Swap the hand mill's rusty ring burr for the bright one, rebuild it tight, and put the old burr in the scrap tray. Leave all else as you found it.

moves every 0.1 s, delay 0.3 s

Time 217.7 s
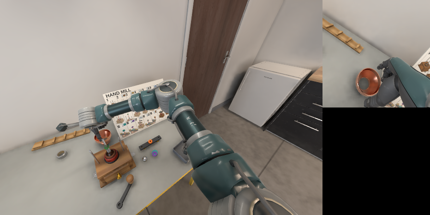C537 R418622343497600499455500589059t515498625i515601625m506544574r490541566l478539559e513552329

R527465466499529507500t500501500i500499500m499500500r500499500e499479496
R526466465500535509500t500501500i500500499m499500500e491478493
R525470467502541510500t501507499i501492499m500500499r500500499l501500499e484464486
R522476470504545511500t500498500i500499500m501500500r500501500l501500500e476448475
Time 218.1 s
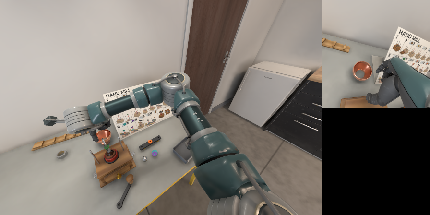C537 R429606329485599499494500600038t515511625i515585626m506544574r490541566l478539559e516545329

R519483475506547510500t500497500i500501500e471440465
R515495481506543509500m500500501r500500501l500500501e470458467
R511507486506536506500i500501500e473485480
R507525491503522503500e477509493
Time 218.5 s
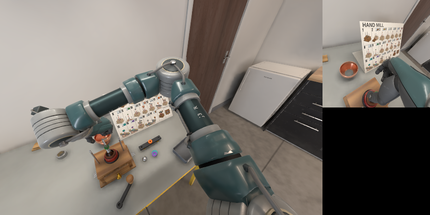C537 R438595318475596510539500592032t515515624i516581625m506544574r490540566l479539559e510531324

R503538496501510501500
R501544498
R500543498
R499536498
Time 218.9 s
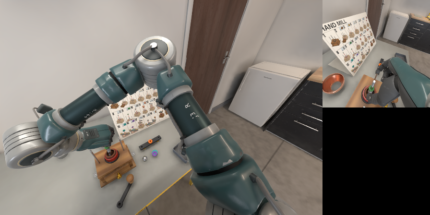C537 R444596313477592533582500557038t515511624i515584625m506544574r490540566l479539560e500522315

R499529499
R499522499
R500518499
R500511499
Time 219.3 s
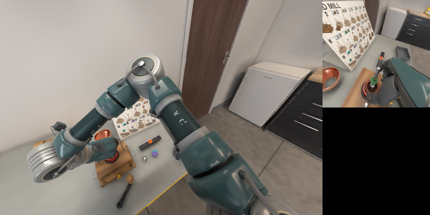C537 R444613312478592534584500555038t515511624i515584625m506544575r490540566l479539560e494531316

hold
hold
hold
Rt500506500i500494500
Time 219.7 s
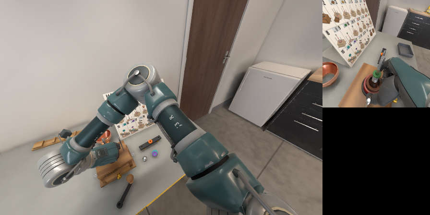C537 R444621312478592533584500555038t515511624i515584625m506544575r490540566l479539560e492536317

Rt500511500i500489500
Rt500503500i500497500r500500499
Rt500507499i500493499m500500498r500500498l500500498
Rt501512498i501489498m500500497r500500497
Rt501515498i501486498m500500497r500500497l501500497
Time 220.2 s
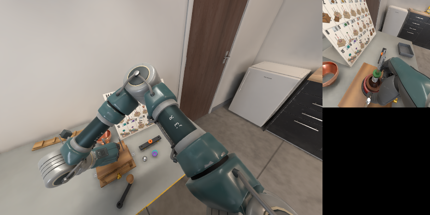C537 R444621312478592533584500555031t515515624i515578625m506544574r490540566l479539560e492536317

Rt501514498i501486498m500500497r500500497
Rt501514498i501486498m500500497r500500497l501501497
R500499498m500500497r500500497
R500498498i502486497m500500497r500500497l500500498
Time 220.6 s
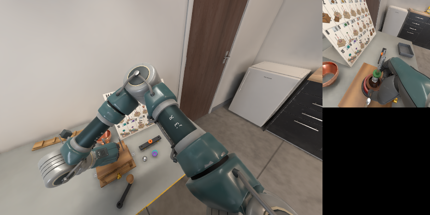C537 R444621312478592533584500555025t515519624i515576625m506544572r490540564l479539558e492536317

R500491498m500500497r500501497l500500498
R500478499
R500465499i501486498m500500497r500501498l500501498
R500457499
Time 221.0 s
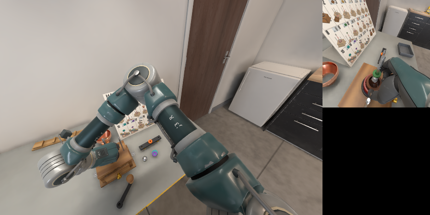C537 R444621312478592533584500555025t515520624i515575625m506544568r490540560l479540554e492536317

R500454499m500501497r500501498l500501498
R500453498
R500454499e512469490
R501456499r499502499l500501500e512463484
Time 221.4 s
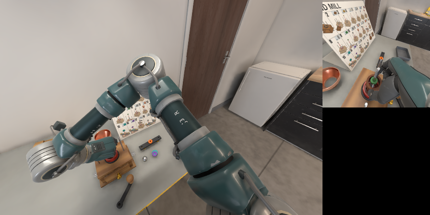C537 R444609312478592533584500555025t515519624i515575625m506544565r490541558l478541552e496529316

R509464504501498500500e520469490
R522475511501495500500e533479501
R535485520500493500500e546480504
R544489525500492500500e557483506
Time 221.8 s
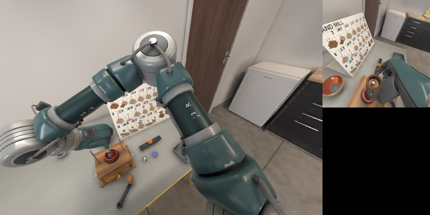C537 R444591312478592533584501555025t515519624i515575625m506545563r490542556l478541551e501516312

R548490526500491500500e565492509
R548493527500490500500e569502511
R547500527500490499500e568510510
R546508526501490499500e567523511
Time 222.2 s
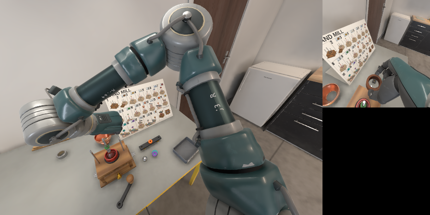C537 R457583319475591532579500562025t515519624i515575625m506545563r490543556l478542551e519508313

R544518524501491499500
R540527522500492500500
R535535520500493500500e550541507
R531541517501494500500e546553508
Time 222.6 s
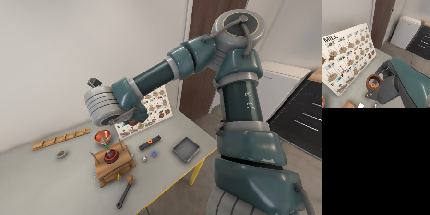C537 R475582330470591527569501573025t515519624i515575625m506545563r490543556l478542551e546511317

R528545515501494499500e544561506
R527545515500495500500e543560498
R527544515500495500500e543553490
R527544514501495500500e538545485
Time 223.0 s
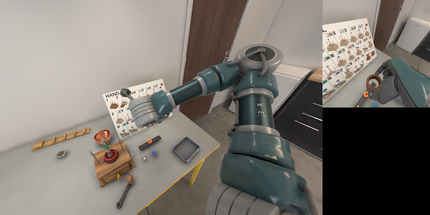C537 R489594338468591524561501579025t515519624i515575625m506545563r490543556l478542551e567528320

R527545514501494500500e537539480
R527545515501494500500
R526543515501495500500
R524539513501495500500
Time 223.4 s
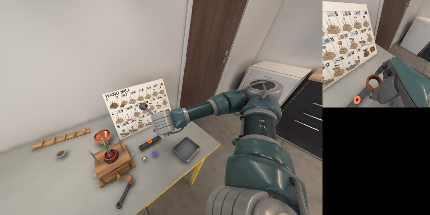C537 R501615345466592521554501584025t515519624i515575625m506545563r490543556l478542551e583550317

R519533510500496500500
R513525506500497500500
R506519503
R502516501e499507499
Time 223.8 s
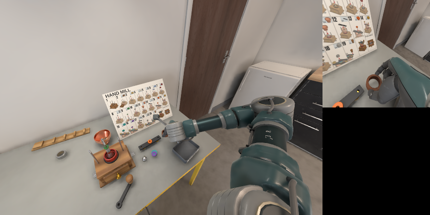C537 R511632351464591519548500588025t515519624i515575625m506545563r490543556l478542551e593559310

R500511500e499507500
hold
R500501498
hold
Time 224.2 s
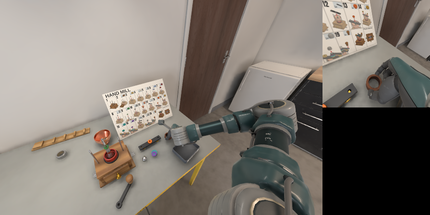C537 R515642353464591518545500589025t515519624i515575625m506545563r490543556l478542551e594561309

hold
Rt501507499i501493499
R500500499t499500500i500500501
Rt500499500i500501500
Rt500498500i500501500
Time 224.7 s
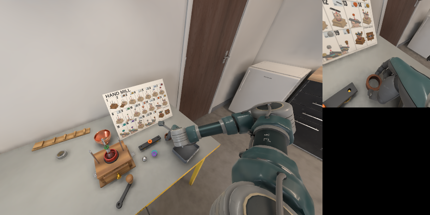C537 R515643353463591518545500589025t515519624i515575625m506545563r490543556l478542551e594563309

Rt500498500i500502499
Rt500497500i500503500
Rt500493500i500507500m500499504r500498504l501498502
Ri500505500m500498507r500499503l500499503
Rm500498507r500498507l501498505
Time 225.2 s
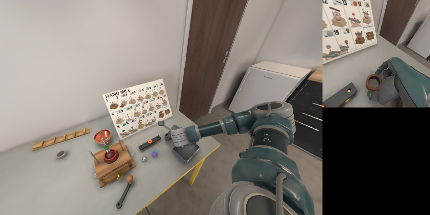C537 R515643353464591518545501589029t515517625i515577626m506545563r490543556l478542551e594563309

Rm500500506r500500504l500499504
Rm500501505r500500504
R500498499r500500502l500500502
R498491499r500500502
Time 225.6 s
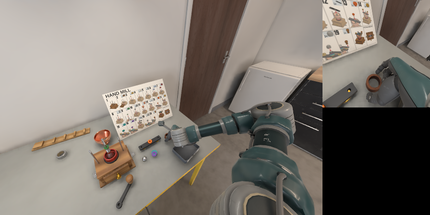C537 R515643353464591518545500589037t515511625i515583626m506543568r490542559l478541553e594563309

R496480499r500500502l501500502
R485471499500499500500
R470468498500497500500r500499501
R457468499500496500500
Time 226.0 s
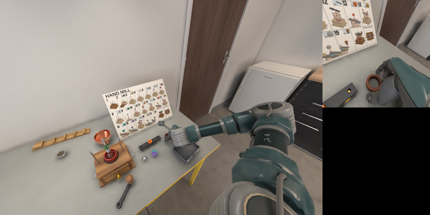C537 R515642353464591518545501589038t515510625i515583625m506544574r490541564l478540558e594563309

R452468499500496500500r500499501
R451468499500496500500
R452468499500495500500l500499501e462484523
R452468499500495500500
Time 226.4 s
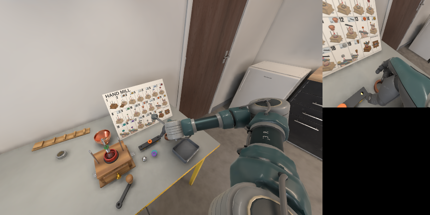C537 R507632353463591517543501590038t515510625i515583625m506544574r490541565l479540559e589560313

R451468499501496500500
R450471497501496500500
R448474496500495500500
R447479494500495500500
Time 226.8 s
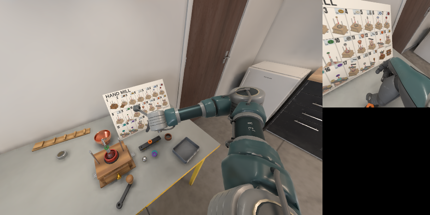C537 R485618353462591514536501593038t515510625i515583625m506544574r490540566l478539560e575555323

R446485493500495500500e453490510
R445491490500494500500e451492507
R444497488500494501500e451497505
R444503486501494501500e448501502
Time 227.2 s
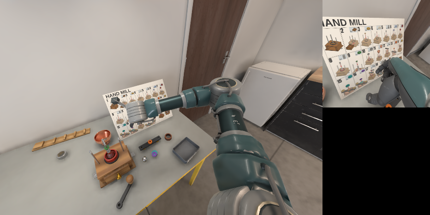C537 R465608352462592512531501595038t515510625i515583625m506544574r490540566l478539560e557550329

R445510485501494500500
R447514483500494500500
R448517483500495501500
R449519482500495501500
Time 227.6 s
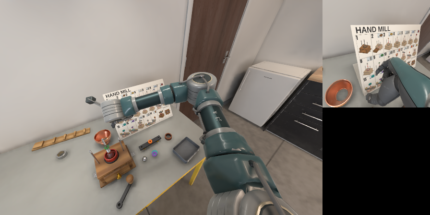C537 R442606349460591509523501597038t515510625i515583625m506544574r490540566l478539560e536547332

R449520482501494500500
R449519482501494500500
R449519482500494500500
R450520482500495500500
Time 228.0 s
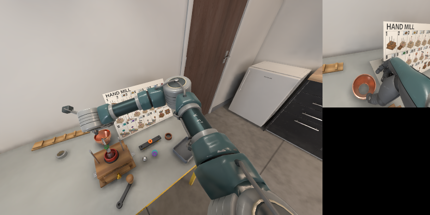C537 R421612342460591505515501599038t515510625i515583625m506544574r490540566l478539560e516551330

R450520483500495501500
R449520483501494501500
R449519483501494501500e458524470
R450518482501495500500e460534465
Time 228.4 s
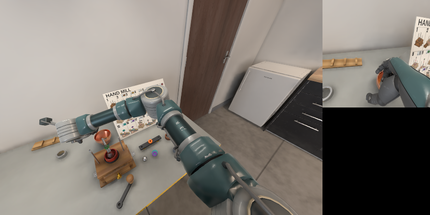C537 R400620335460592502507501600038t515510625i515583625m506544574r490540566l478539560e498557324

R454518484500495500500e462536462
R462516486500496500500
R472511491501497501500
R483506494
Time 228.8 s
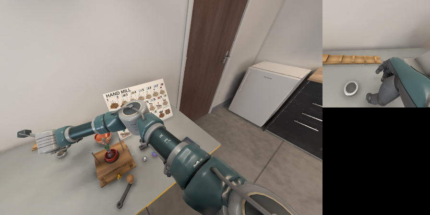C537 R380629329460592499499501600038t515510625i515583625m506544574r490540566l478539560e481567312

hold
R499500499
hold
hold
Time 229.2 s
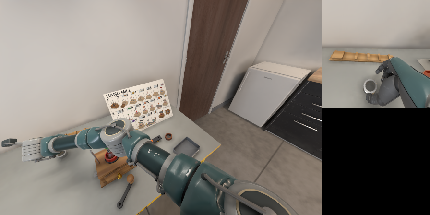C537 R367634325460592497495501600038t515510625i515583625m506544574r490540566l478539560e471574300

R500509499
R500518499
R500522499
R500517499
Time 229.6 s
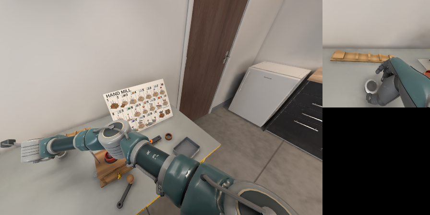C537 R367634325459591498495500600038t515510625i515583625m506544574r490540566l478539560e470575299

R500510499
hold
hold
hold
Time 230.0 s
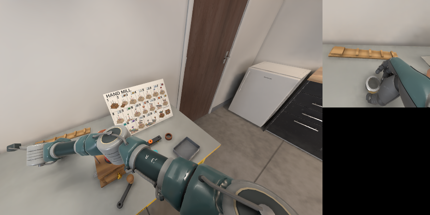C537 R366641325460591498495500600038t515510625i515583625m506544574r490540566l478539560e469579296

hold
hold
R502499500
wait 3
Rt500502500i500497500
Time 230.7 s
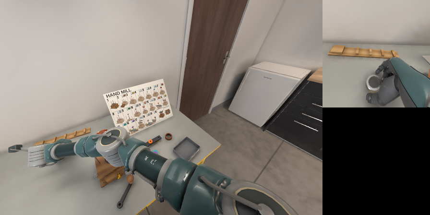C537 R366643325459591498495500600038t515510625i515583625m506544574r490540566l478539560e468579295

Rt500508500i500492500
Rt500511500i500489500
Rt500504500i500496500r500500499l501500499
Rt500499500i500499500r500500499l501500500
Rt500502499i500496499
Rt500508499i501490499m500500498r500500498l500501498
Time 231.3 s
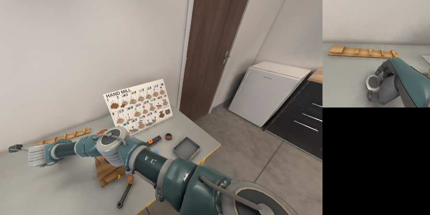C537 R366643325459591498495500600028t515516625i515576625m506544574r490540566l478539560e469579296

Rt500514498i501485497m500500497r500500497l501500497
Rm500500497l501500497
Rt501515497i501485497m500500497r500500497l501500497
R501497499m500500497r500500497
R502487499m500500497l500500498
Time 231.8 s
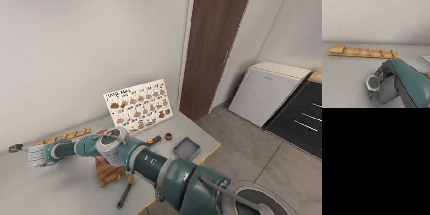C537 R366643325459591498495500600025t515518624i515573625m506544572r490540563l479539557e469579296

R504475498500501500500i502485497m500500497r500500497l500500498
R515467497500505500500
R527464494500510500500m500500497r500501497l500501498
R537463494500513500500
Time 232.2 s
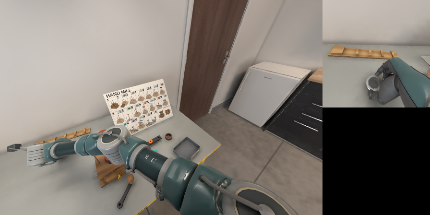C537 R367640325460591498495500600025t515519624i514573625m506544568r490540560l479539555e469578296

R540463492499515500500m500500497
R542464492499516500500m500501498r500501499l500501499
R542464492500516500500
R543464492500517500500e516485515
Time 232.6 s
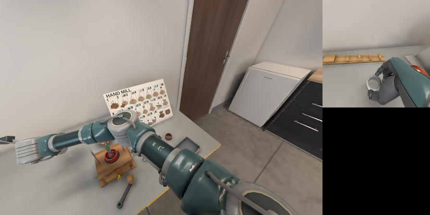C537 R375628323459591503506500600025t515519624i515573625m506544565r490540558l479540552e475570306

R542463492500517500500r499501499l500501499e515486513
R542464491499517499500
R542463492500516499500e513465508
R542464491500516499500e514451505
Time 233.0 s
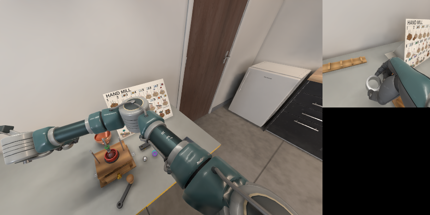C537 R394611320461591513531500595025t515519624i515573625m506545563r490541557l478541551e483561314

R542463492500516500500e515443501
R542464492499517500500e516445497
R542465492499517499500e518445493
R545471491499518499500e519448490
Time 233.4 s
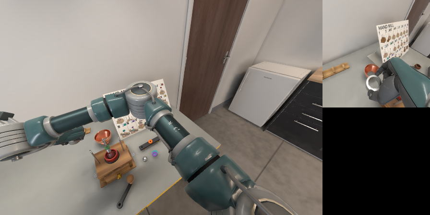C537 R411597317465591521551500586025t515519624i515573625m506545563r490542556l478542551e489549318

R548480490500519499500e520452488
R547492491500519500500e519460488
R541501492499517500500e515469489
R528509494499512499500e507479490
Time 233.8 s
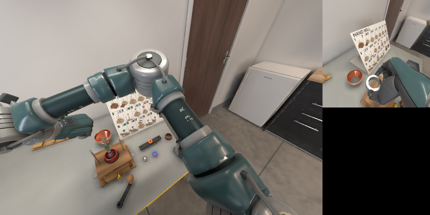C537 R429584315470591528570501572025t515519624i515573625m506545563r490542556l478542551e496527316

R515512496499507499500e500486490
R505510498e498494494
R502504498500501500500
hold
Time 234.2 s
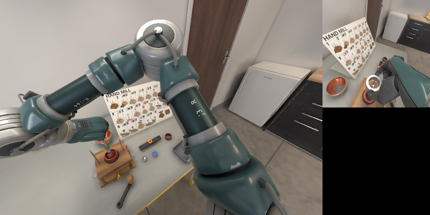C537 R443585313477591534583500556025t515519624i515573625m506545563r490542556l478542551e502514312

hold
R499499499
R499505499500501499500
R499515499500501498500
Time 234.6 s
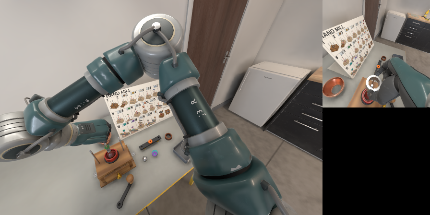C537 R444587312477591534584501555025t515519624i515573625m506545563r490542556l478542551e502512310

R500526500501501498500
R499535499t500514498r500501500
R500539499
R500538498
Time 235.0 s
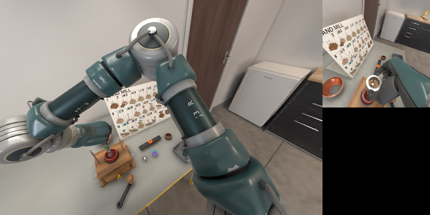C537 R444591313479592534584499554025t515519624i515573625m506545563r490542556l478542551e501514310

R500534499
R499531498
R500527498
R500522498
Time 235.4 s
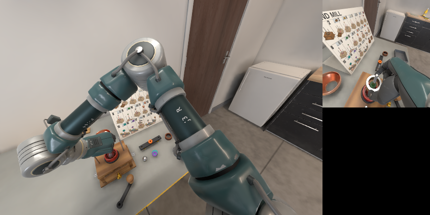C537 R444606313480592535584498554025t514518624i515572625m506545563r490543556l478542551e495522312

R500517499
R500515499
R500510499
R500505499
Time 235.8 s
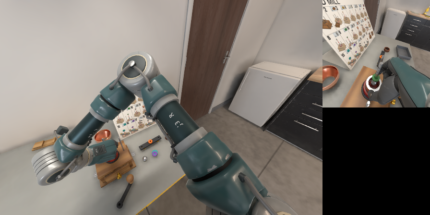C537 R444617312480592535584498554025t514518624i515572625m506545563r490543556l478542551e491529313

hold
hold
Rt500508499i501493499
Rt499500500i499500500
Rt500499500i500501500
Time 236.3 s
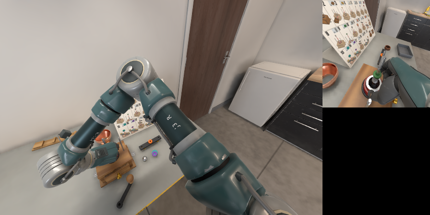C537 R444620313480592535584499554025t514518624i515572625m506545563r490543556l478542551e490531314

Rt500498500i500501500
Rt500498500i500502500
R500499499t500497500i500503500
Rt500493500i500509500m500499504r500499502l500499503
Rt501495500m500499507r500498506
Rm500498507r500499505l501498506
